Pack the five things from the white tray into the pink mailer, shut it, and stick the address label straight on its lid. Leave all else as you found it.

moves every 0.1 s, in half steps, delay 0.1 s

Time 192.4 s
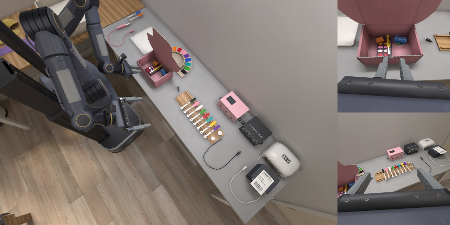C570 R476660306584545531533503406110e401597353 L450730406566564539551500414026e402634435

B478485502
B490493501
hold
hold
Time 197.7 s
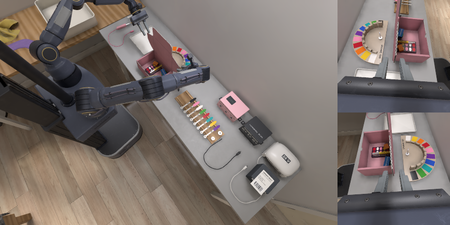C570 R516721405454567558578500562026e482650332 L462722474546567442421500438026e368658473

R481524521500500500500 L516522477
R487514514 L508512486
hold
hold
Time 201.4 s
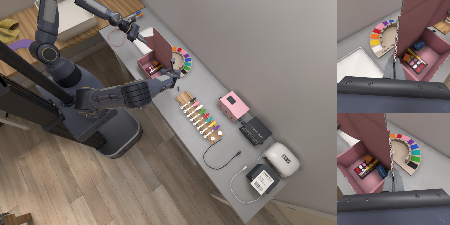C570 R504726406508567574599500489003e471632314 L460726462574567490487500401003e356636468

R480500507502538501500 L502498480500462500500
R480500507502536501500 L503498479500462500500
R481498510502536501500e521544484 L505498480500462500500
R482498511500536500500e523540504 L506498482500462500500
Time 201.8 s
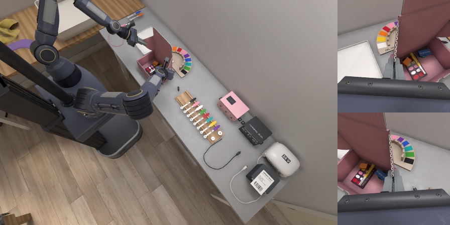C570 R500726407529567568592500461003e473638306 L460726458573567512516500401003e364629459

R481498512500538500500e527540518 L506498482500462500500
R484498512502538501500e526534531 L508498482500462500500
R483498513502538501500e524528546 L508498482500462500500
R485498514500536500500 L510498483498462499500
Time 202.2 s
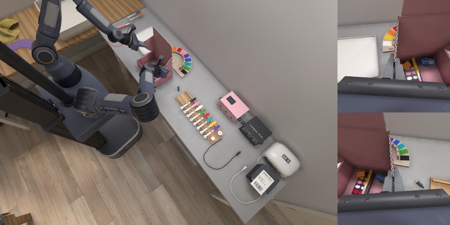C570 R496726409549567556576500435003e479646311 L461726454566567535546500411003e377625446

R485498514501538498500 L510500483499462497500
R486502513504534498500 L507502483503466495500e546510457
R485508503512522488500 L497508485511480485500e540518470
R482516492519508476500 L487516486519492476500
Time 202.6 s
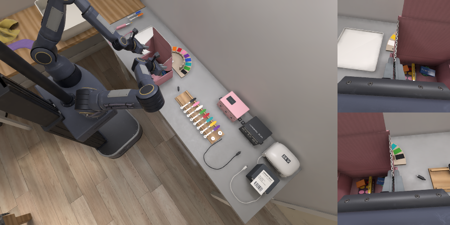C570 R494726412563565543556500417003e483653323 L463726450556565552568500427003e386627437

R480522486522500471500 L482520487523500472500
R482522487524500470500 L482522487524500470500
R483524490524500470500 L485524486525500468500
R483526490524500470500 L486524487524500470500e553580496
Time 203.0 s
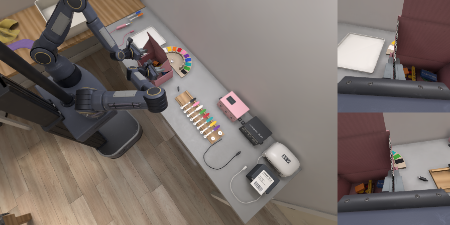C570 R490730409574545550555502417003e486665324 L460730448566546560568498427003e393634436

R484528491524500470500 L485524489524500470500e545598515
R486526492522500471500 L487524490524500470500e535606523
R488524493520500474500 L488522493521500473500e530592508
R491518495514500480500 L491516495517500480500e525566494
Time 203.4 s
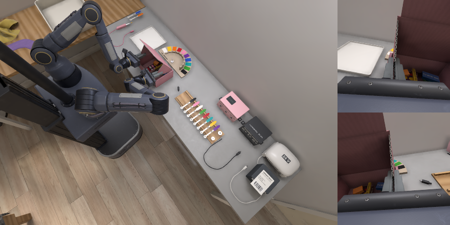C570 R488735407581519556556505417003e488684328 L458736446573519566568495427003e403654438

R493512496509500489500 L495508497509500489500
L497500498505500496500
hold
hold
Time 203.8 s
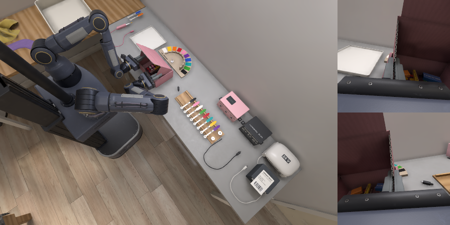C570 R487738407582507557556506418002e487691330 L457738445574507567567495426003e406663437

L498498499500500500519
hold
hold
hold
